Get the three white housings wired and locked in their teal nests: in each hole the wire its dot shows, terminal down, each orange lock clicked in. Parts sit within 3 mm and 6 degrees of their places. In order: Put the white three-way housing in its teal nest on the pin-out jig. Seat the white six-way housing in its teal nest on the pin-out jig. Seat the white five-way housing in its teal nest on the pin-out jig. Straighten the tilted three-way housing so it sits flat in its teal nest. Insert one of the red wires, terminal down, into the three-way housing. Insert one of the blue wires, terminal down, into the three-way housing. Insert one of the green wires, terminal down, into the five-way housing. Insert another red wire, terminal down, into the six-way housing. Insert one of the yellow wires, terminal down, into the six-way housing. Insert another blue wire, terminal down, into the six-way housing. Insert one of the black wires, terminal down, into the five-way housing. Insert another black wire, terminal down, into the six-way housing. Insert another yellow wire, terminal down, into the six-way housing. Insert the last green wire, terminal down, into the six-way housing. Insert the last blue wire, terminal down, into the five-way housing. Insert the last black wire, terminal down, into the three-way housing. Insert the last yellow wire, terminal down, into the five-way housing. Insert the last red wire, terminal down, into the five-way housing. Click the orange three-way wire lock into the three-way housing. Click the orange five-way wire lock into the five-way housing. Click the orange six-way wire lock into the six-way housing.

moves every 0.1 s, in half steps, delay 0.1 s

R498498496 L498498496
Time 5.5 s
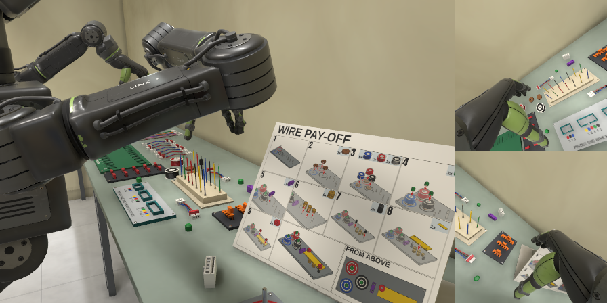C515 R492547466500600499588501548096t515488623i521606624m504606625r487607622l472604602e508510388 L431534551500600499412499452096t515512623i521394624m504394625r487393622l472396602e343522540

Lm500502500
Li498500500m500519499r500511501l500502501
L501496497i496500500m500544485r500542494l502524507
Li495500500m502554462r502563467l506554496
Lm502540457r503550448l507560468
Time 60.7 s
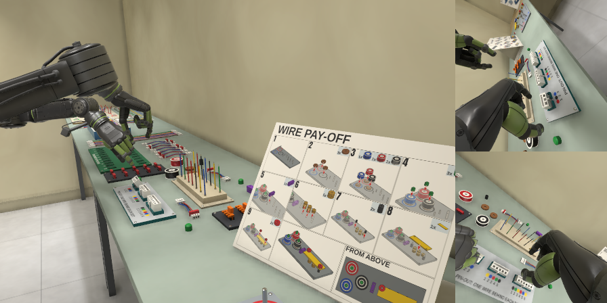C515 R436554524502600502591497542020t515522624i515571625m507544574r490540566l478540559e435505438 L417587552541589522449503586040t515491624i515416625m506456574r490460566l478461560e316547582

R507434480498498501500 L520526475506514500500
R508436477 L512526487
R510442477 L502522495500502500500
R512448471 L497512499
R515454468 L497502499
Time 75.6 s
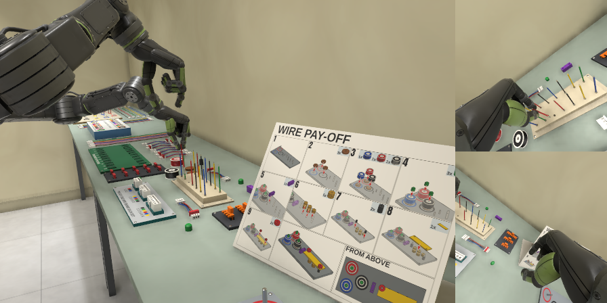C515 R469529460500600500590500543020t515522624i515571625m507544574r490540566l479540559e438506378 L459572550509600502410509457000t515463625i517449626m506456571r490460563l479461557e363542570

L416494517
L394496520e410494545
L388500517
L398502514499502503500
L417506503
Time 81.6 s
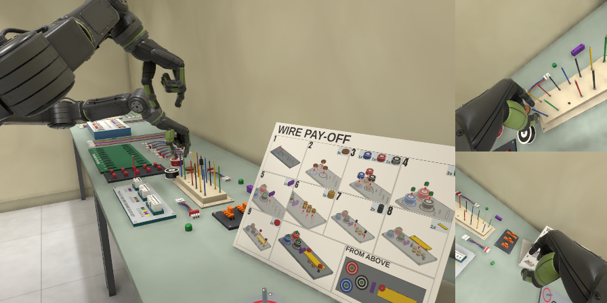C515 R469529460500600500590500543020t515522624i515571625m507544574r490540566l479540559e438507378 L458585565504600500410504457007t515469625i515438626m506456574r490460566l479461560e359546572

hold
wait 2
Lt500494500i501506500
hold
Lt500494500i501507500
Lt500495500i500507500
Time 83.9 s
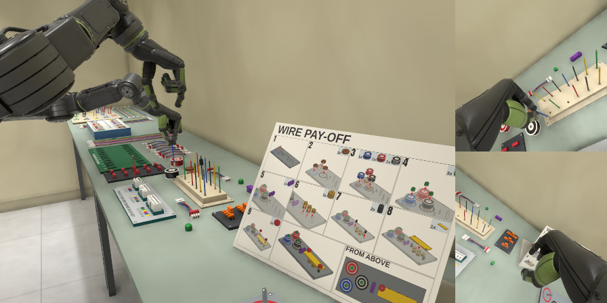C515 R469529460500600500590500543020t515522624i515571625m507544574r490540566l479540559e438506378 L450572560505600500410504457000t515464625i517450625m506456571r490460563l479461557e354541575

L411496452e446502522
L405502446e444500521
L418508453e452502515
L439512467e465502510
L461512479
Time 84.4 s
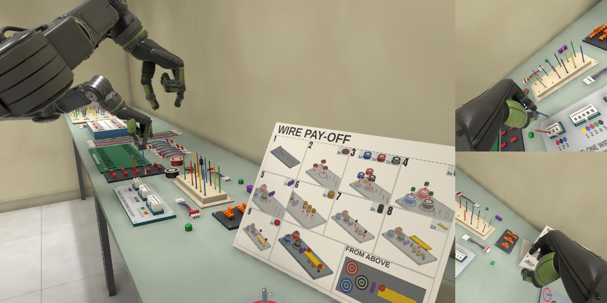C515 R469528460500600500590500543020t515522624i515571625m507544574r490540566l479540559e438506378 L428573549505600500410505457000t515464625i517450625m506456571r490460563l479461557e340541580

L475512486
L486506493
L495500498
hold
hold
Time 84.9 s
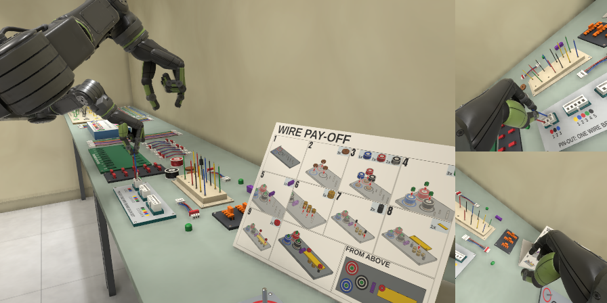C515 R469529460500600500590500543020t515522624i515571625m507544574r490540566l479540559e438506378 L425575547504600500410504457000t515464625i517450625m506456571r490460563l479461557e338542581

L498500501501500502500
L498502501500500504500
L497504499
L497506499
L497510499
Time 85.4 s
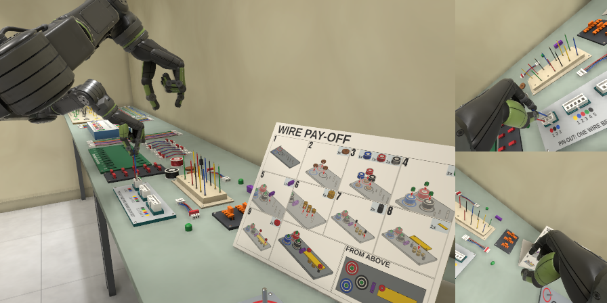C515 R469529460500600500590500543020t515522624i515571625m507544574r490540566l479540559e438506378 L425576547502600500410502457000t515464625i517450625m506456571r490460563l479461557e339542581

L497510499
L500506500
L500502500
hold
hold
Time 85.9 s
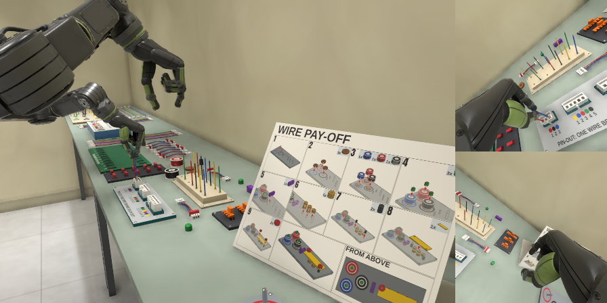C515 R469529460500600500590500543020t515522624i515571625m507544574r490540566l479540559e438506378 L425578547502600500410502457000t515464625i517450625m506456571r490460563l479461557e338543581

L497510499t501496499
L497522499t500499500i500500501
L497520499t500501500i500499500
L497510499t500503500i500497501
L499498498t500505500i499496501
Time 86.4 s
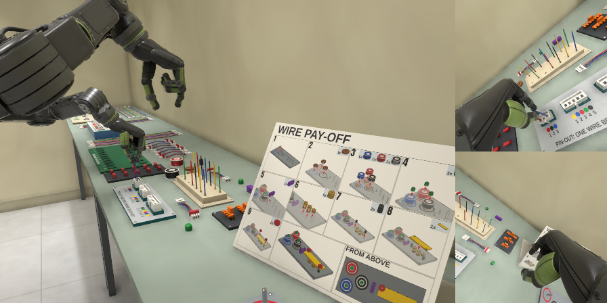C515 R469529460500600500590500543020t515522624i515571625m507544574r490540566l479540559e438506378 L425582547502600499410502457000t515466625i517447626m506456571r490460563l479461557e338545580

L499488498t500509499i498488500m500500502r500500501l500500501
L500470500t500503499i499491499r500500502l500500502
L502458499t500499500i499494499m500500503
L513460501t500497500r500500502l500500502
L529470508
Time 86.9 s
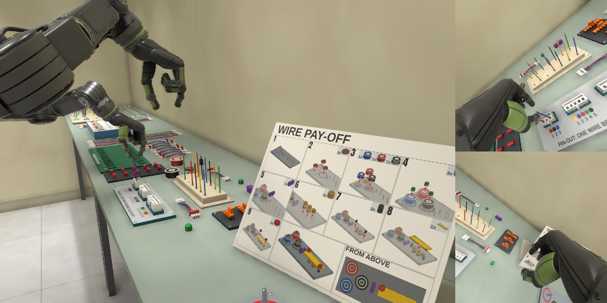C515 R469528460500600500590500543020t515522624i515571625m507544574r490540566l479540559e438506378 L426575548502600500410502457008t515470625i515438626m506456574r490460565l478461559e340542580

L551482514
L570488519e549492487
L590494524501500497500
L599496526
L591500521501500497500
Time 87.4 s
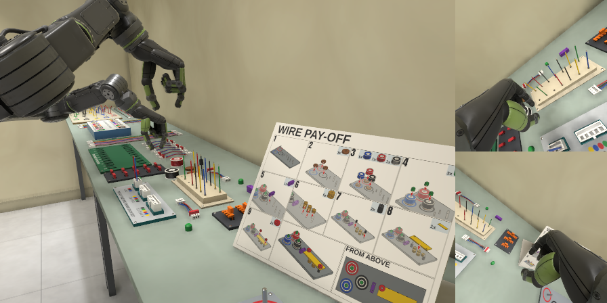C515 R469528460500600500590500543020t515522624i515571625m507544574r490540566l479540559e438507378 L448572553502600500409502458007t515469624i515438626m506456574r490460566l478461560e355541575

L572506518
L552512516
L535520512
L520532507501500497500
L510542503
